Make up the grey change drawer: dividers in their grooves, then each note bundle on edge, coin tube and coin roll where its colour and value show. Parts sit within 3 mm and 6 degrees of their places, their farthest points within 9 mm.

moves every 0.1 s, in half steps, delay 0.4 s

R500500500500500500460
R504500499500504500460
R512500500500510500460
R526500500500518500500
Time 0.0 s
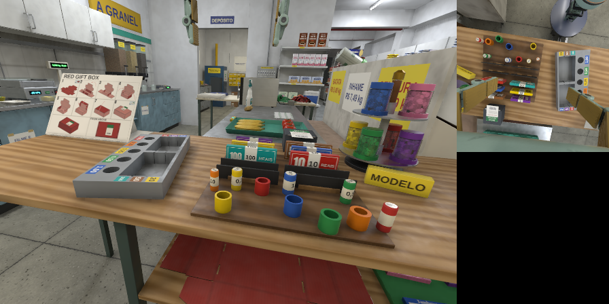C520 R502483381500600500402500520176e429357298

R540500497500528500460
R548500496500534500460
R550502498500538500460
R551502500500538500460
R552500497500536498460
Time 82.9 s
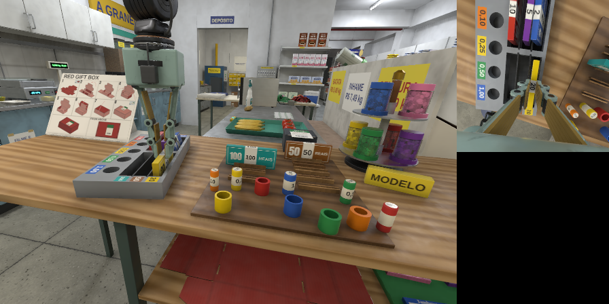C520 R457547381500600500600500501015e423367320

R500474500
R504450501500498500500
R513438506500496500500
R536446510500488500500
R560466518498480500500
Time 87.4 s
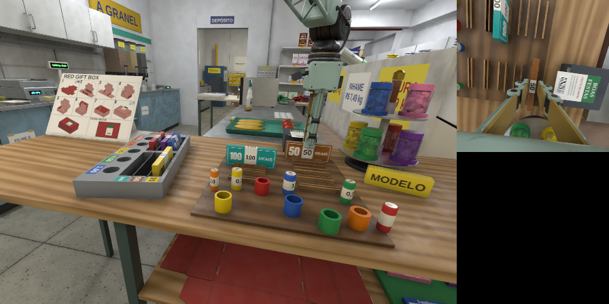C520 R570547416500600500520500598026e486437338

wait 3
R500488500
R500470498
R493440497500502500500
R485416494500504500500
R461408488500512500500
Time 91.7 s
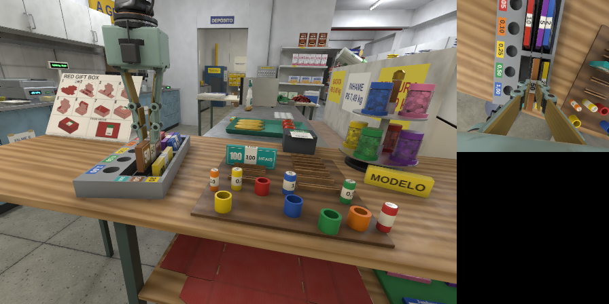C520 R448537380500600500600500502015e415360314

R500530500
R500522500
R500512500
hold
hold
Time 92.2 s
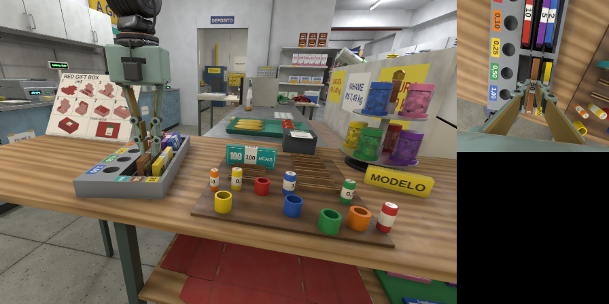C520 R448546380500600500600500502015e417365319

R500490500500500500510
R502474500500500500509
R504450501500498500500
R513438504500494500500
R530446509500484500500
R549464512498474500500
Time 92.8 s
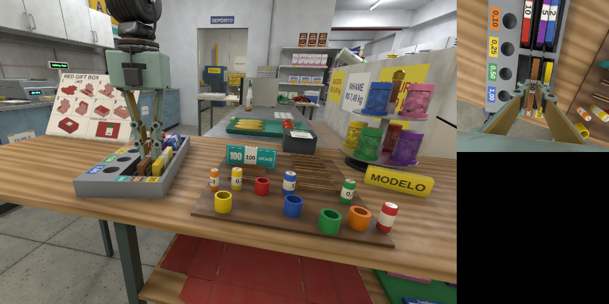C520 R448548380500600500600500502015e418366321

R562484518498466500500
R566496519498462500500
R568500519500462500500
R568500519502464498500
R568502519502464498500
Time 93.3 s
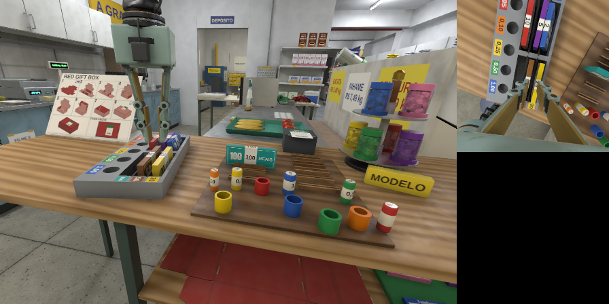C520 R454535382500600500599500512024e417361314

R568502521500464498500
R570500520500462498500
R568500519502462498500
R568500519502464498500
R568502517502464498500
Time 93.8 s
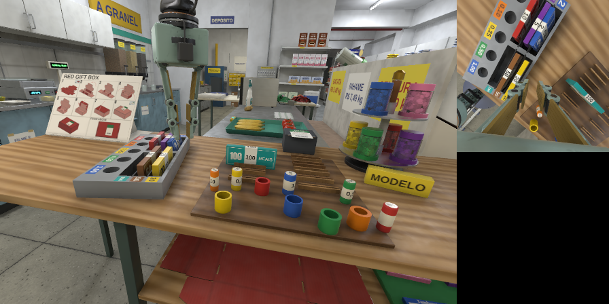C520 R472534387499600500589501545024e427366317

R568502519502464498500
R568500519502464498500
R566500521502464498500
R566500519501464496500
R568502519501464496500
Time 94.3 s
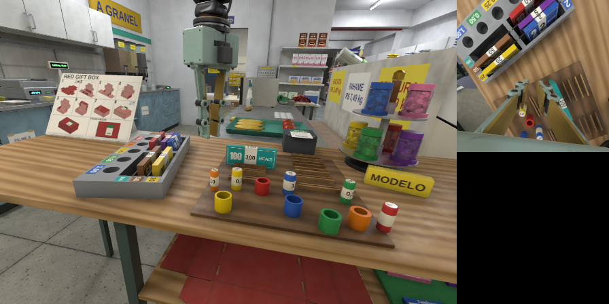C520 R490534392499600499569501572024e437373320

R566506519502464498500
R562518518502468498500
R553528513502472498500
R534532510502480498500
R519528507502490498500
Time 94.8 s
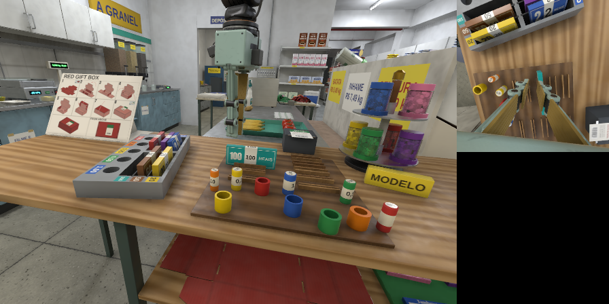C520 R508534397499600499541501591024e447381323

hold
R502504500
R500498500502500498500
R500500500
R498502500
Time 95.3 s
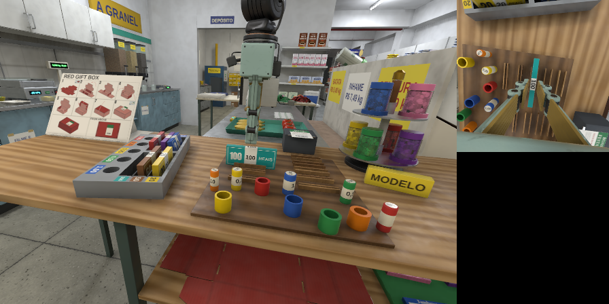C520 R519541400499600499520501598024e456390327

R500514498
R500526500
R500530500
R500524500
R500514500
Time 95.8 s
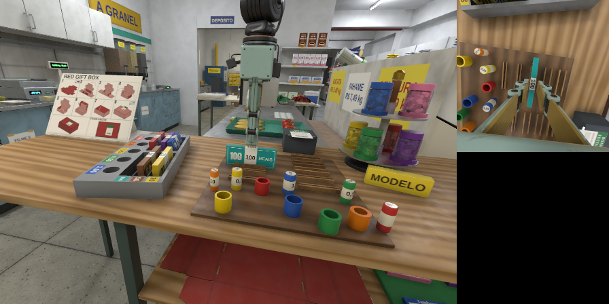C520 R520541400500600500520500598024e455390327

hold
hold
hold
R500500500500500500476
hold
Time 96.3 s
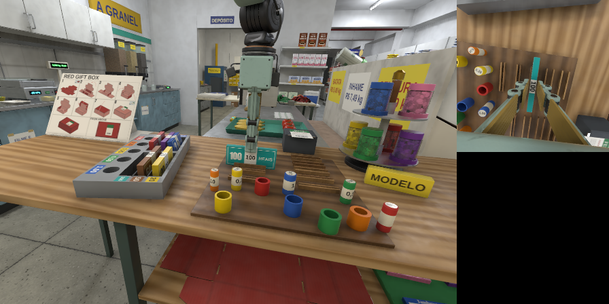C520 R520547400500600500520500598024e457392328

hold
hold
hold
hold
R500488500
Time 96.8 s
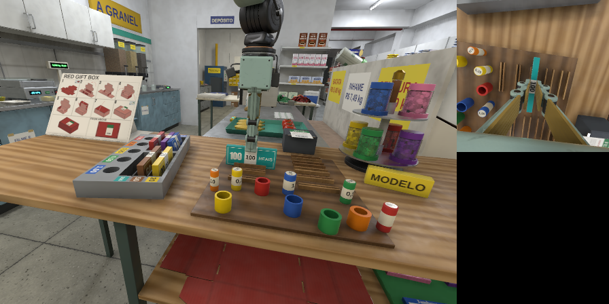C520 R519547400500600500520500598015e457392328

R500472500
R493440497500504500500
R483418495500508500500
R460406491500518500500
R441416486498528500500
R426440482498534500500
R422462481498538502500
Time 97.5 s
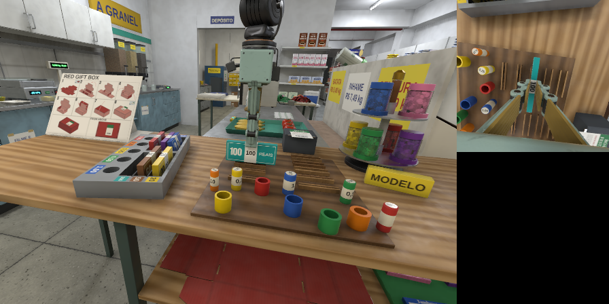C520 R519542400500600500521500598015e455389326

R420484481499538504500
R419494479497538505500
R419500479498540502500
R419500479498540502500
R420500481498538502500
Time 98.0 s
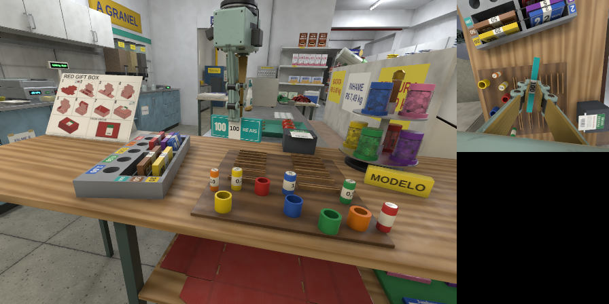C520 R504523396502600501545498589015e441374318

R420500481499538504500
R420500481499538504500
R419500479499538504500
R419500479498538502500
R421500479498538502500
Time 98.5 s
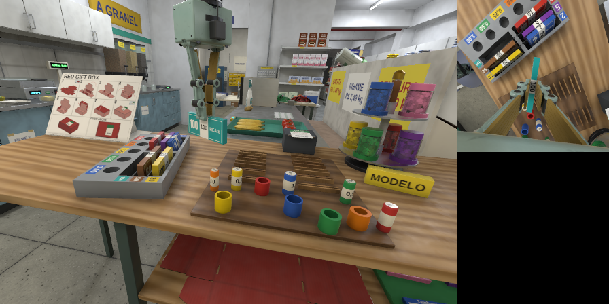C520 R483522391502600501574498568015e429365314

R421500479500538502500
R422502481501538504500
R422514481499536504500
R426528482498534502500
R441548486498528502500
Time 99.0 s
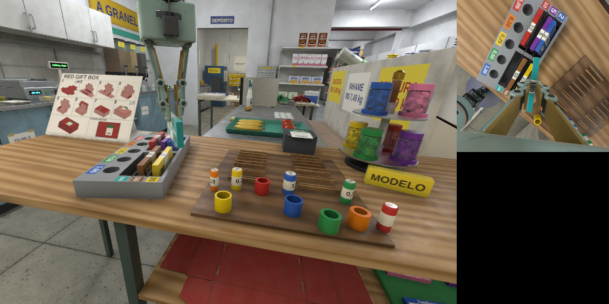C520 R462523386502600500593498538015e417359310

R458556489498522502500
R479550495501512504500
R489534498
R498514498
R500506500
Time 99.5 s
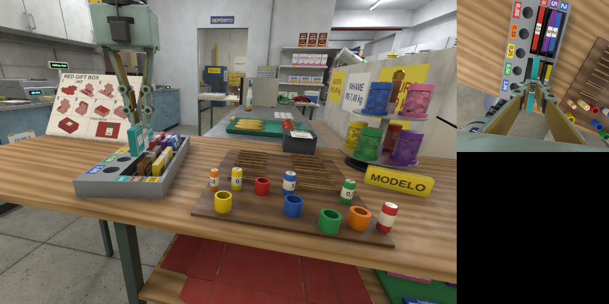C520 R443528381502600500600498507015e408356309

hold
hold
R500506500
R500514500
R500526500
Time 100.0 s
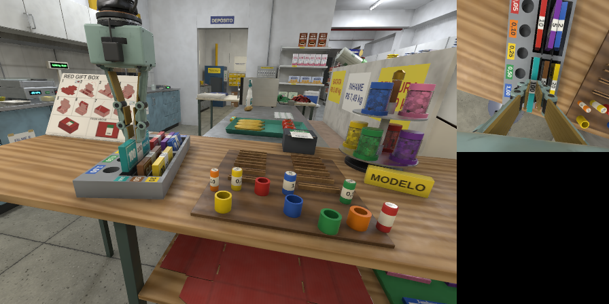C520 R440536380500600500600500502015e410359314

R500534500
R500538500
R500536500
R500528500
R500522500
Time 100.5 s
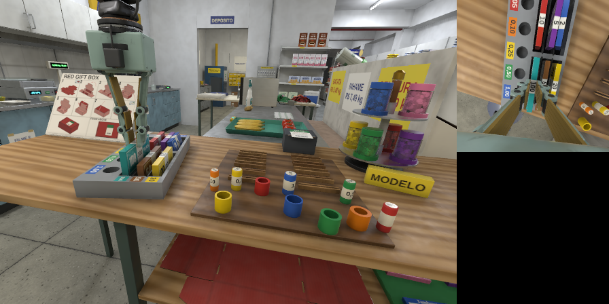C520 R440540380500600500600500502015e411360316

R500512500
R500504500
hold
hold
R500502500500500500510
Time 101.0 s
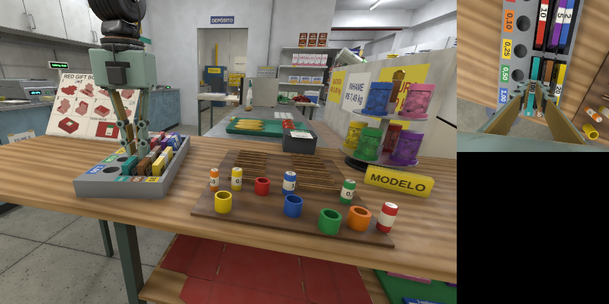C520 R440548380500600500600500502015e413364321

R500502500500500500504
hold
hold
hold
hold
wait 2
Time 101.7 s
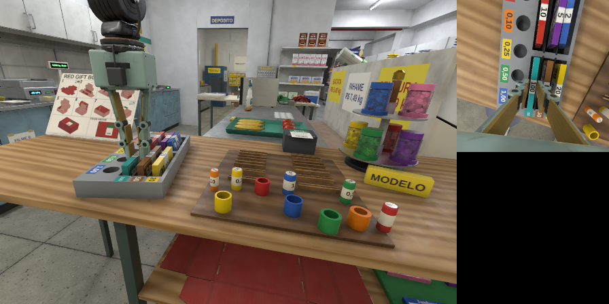C520 R440548380500600500600500502023e413365322

hold
R500488500
R500474500
R500464500
R500464500
R500476502
hold
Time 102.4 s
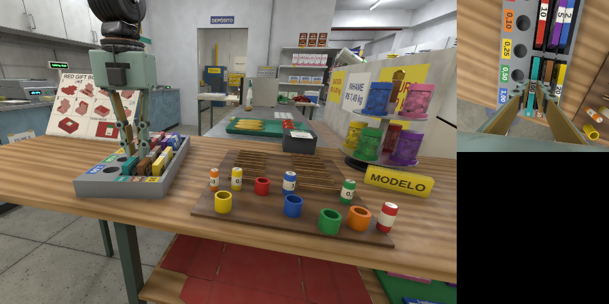C520 R440548380500600500600500502019e413364321

hold
hold
R501484504504506501540
R504470510509512505540
R507462515516520509540
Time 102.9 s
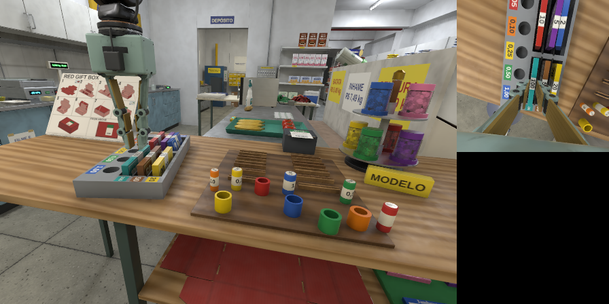C520 R440541380500600500600500502019e411361317

R508470523522526510540
R509482527524530510540
R507492529526530508540
R511498531525532506540
R513500530523532502540
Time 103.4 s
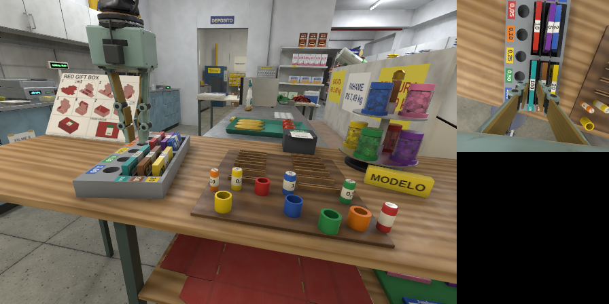C520 R440536382498600506600503494029e411358312

R512500533522532498540
R512500534520532497540
R512498534517532493527
R514498534515532491500
R512498534512532488500
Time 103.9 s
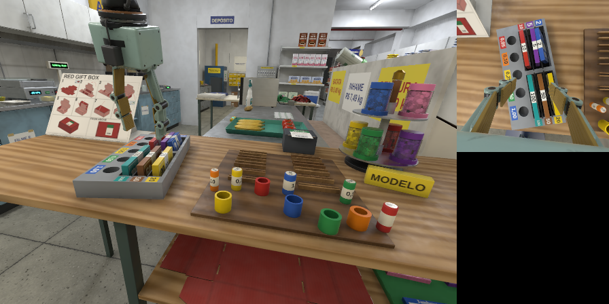C520 R443534390497596528594512468101e413356307

R514498532508530488500
R510496533506526489500
R509496527502522489500
R508496525500520490500
R509496527498522490500
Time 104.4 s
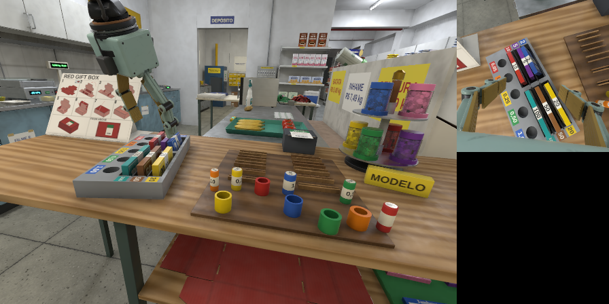C520 R446534399512591539582513444142e409356309

R512498533498528490500
R512498534498532490500
R512498534497534492500
R512498534495536497500
R512498534494536499500
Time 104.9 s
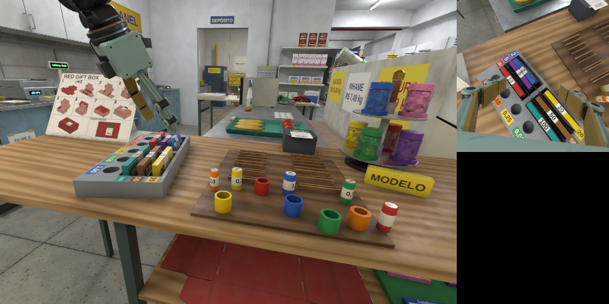C520 R449534405528589537569508428142e404359316

R514500534494536501500
R512500533495536505500
R510502533496536511500
R511504529494536515500
R511516529497532517500
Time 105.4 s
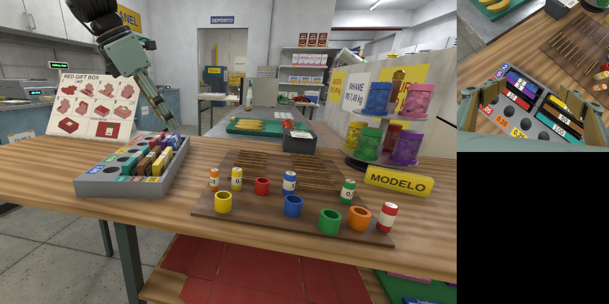C520 R452533414541589522544502410142e399364326

R509530527497530519500
R507536519499522516500
R504534513502512512500
R503522504503506506500
hold
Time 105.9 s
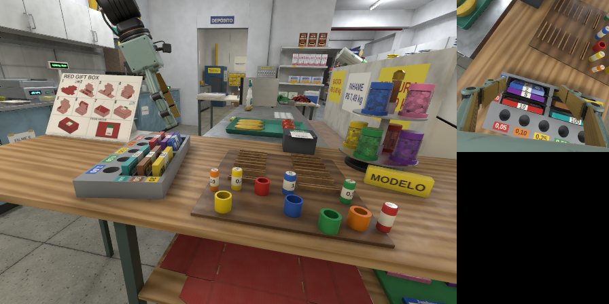C520 R455535422535594504512500401142e403373337

hold
hold
R500512500501498492500
R500524500501498482500
R498536500500498474500
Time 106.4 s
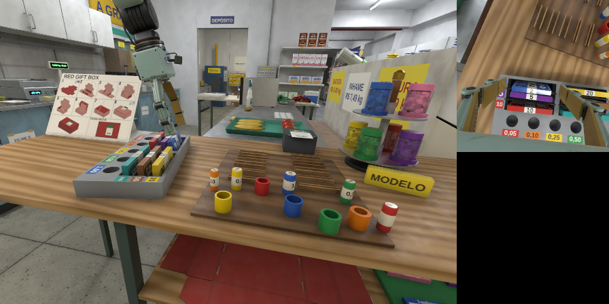C520 R456541425527596499500499400142e408380343

R498540500499500470500
R498534502500500476500
R498520502501498482500
R500508500
hold
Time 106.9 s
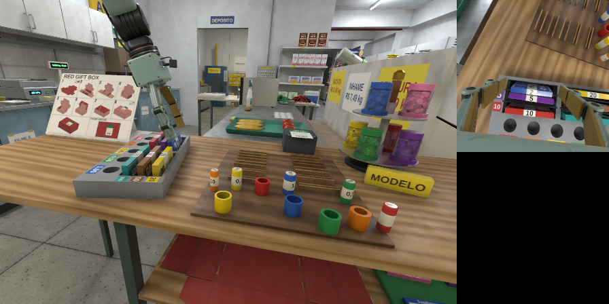C520 R456545425536593500501500400142e404381346

hold
hold
R500500500500500500460
R502500500500500500460
R500500500500500500460
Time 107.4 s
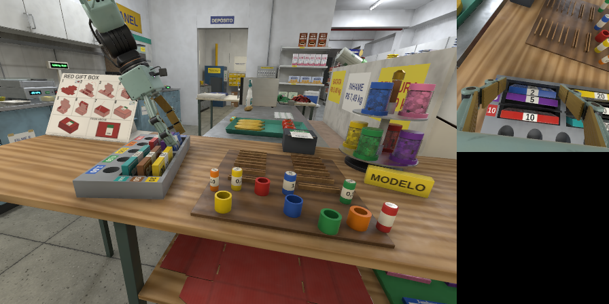C520 R456551425548588501502500400142e399386351

R500500500500500500460
R500500500500500500460
R500500500500500500490
R500500500500500500490
R500500500500500500490
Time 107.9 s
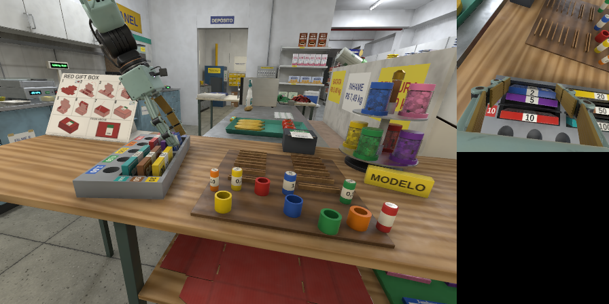C520 R456551425548588501502500400120e399385351

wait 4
R502498500501500504500
R506496499500500510500
R510498498499500520500
R512502498499500529500
R514502500501500530500
R512502500501500528500
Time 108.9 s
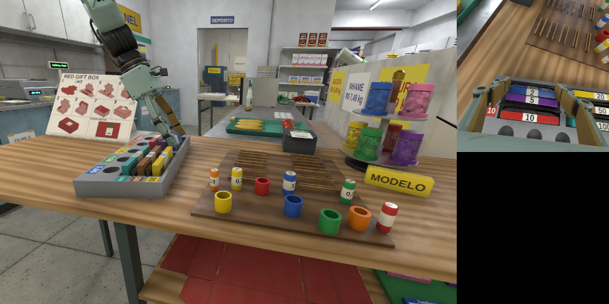C520 R456550425547588501502500400120e400385351

R510500500502500522500
R506500501500500514500
R502500502501500508500
hold
R500500500500500500500
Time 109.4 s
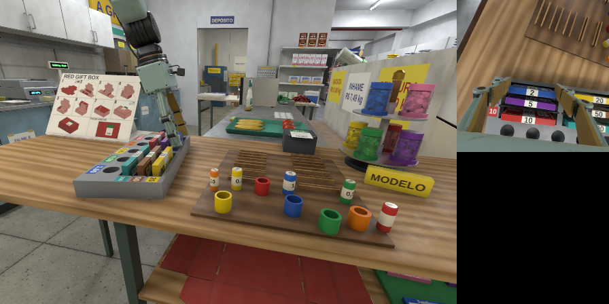C520 R459550425526596500502500400120e410384347

hold
hold
R500502498
R500504498
R502504500
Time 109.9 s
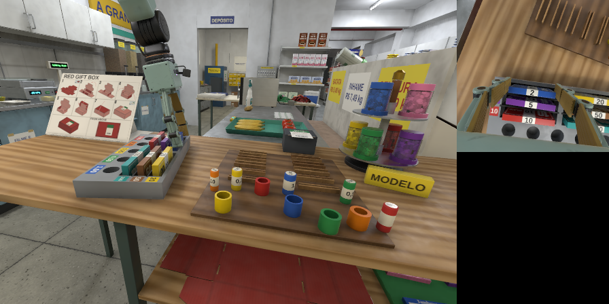C520 R459551425522598500502500400120e414384346

R502502500
R500502500
hold
hold
R500502500500500500522
hold
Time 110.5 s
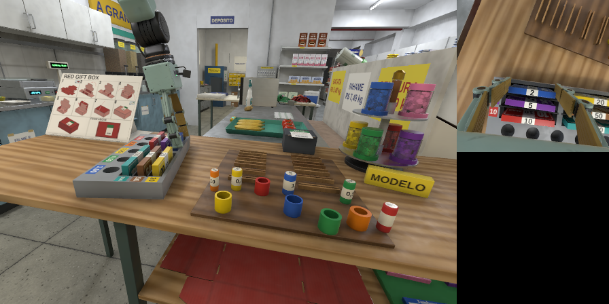C520 R460551425521598500502500400120e414385346

hold
hold
hold
hold
hold
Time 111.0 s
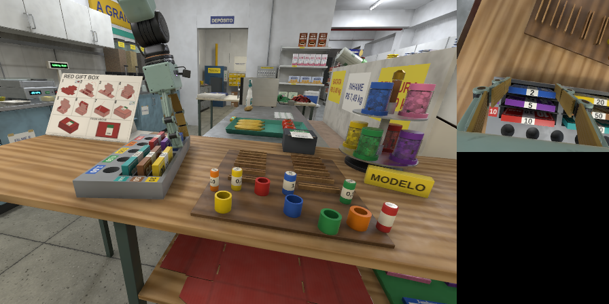C520 R460551425522598500502500400120e414385346

hold
R492500501
R484498501500502500500
R471498499
R463498498500502500500
R459500499500502498500
R463498498
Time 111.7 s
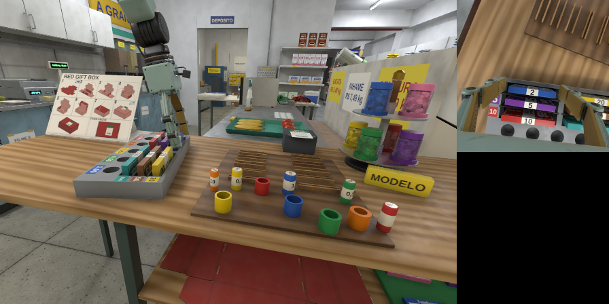C520 R459552425522598500502500400142e413385346

R473500498500502500500
R484498501
R494500501
hold
hold
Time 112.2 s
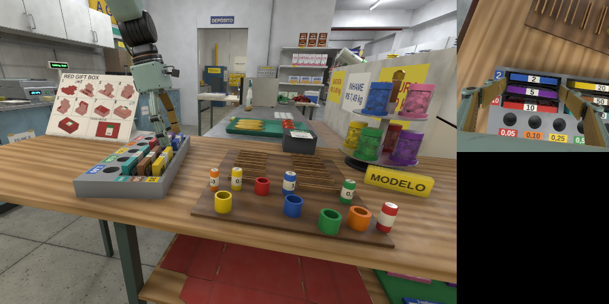C520 R451551425523597500500500400142e408383347

R502500500500500500460
R500500500500500500460
R500500500500500500460
R500500500500500500460
R500500500500500500460
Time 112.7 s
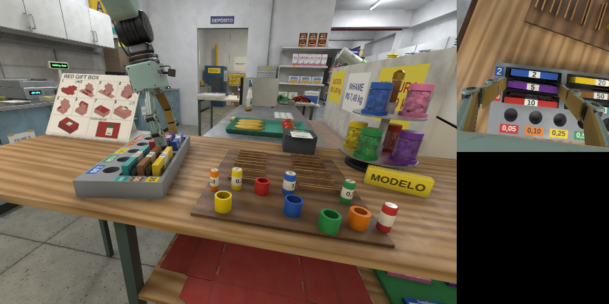C520 R448551425523597500499500400142e407383347

R500500500500500500490
R500500500500500500490
R500500500500500500490
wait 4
R498498500
R496496501500498500500
